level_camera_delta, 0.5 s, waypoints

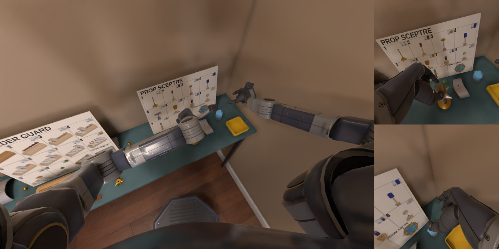R 235 578 530, -59 71 39, 55 0 84, 36, tips 15 11 124, 15 82 125, 6 43 74, -10 40 66, -21 39 60. L 35 578 380, 35 91 23, 55 0 -84, 12, tips 15 -27 124, 15 -63 125, 7 -45 63, -11 -42 56, -22 -42 51. Base. Camera 1572, 0 85 53, 100 0 0

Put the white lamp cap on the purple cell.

R501500500500500500499t500500500i500500500m500500499r500500499l500500500 L500510500500500500488t501489497i501510497m500500500r500500500l501501500 B500500500
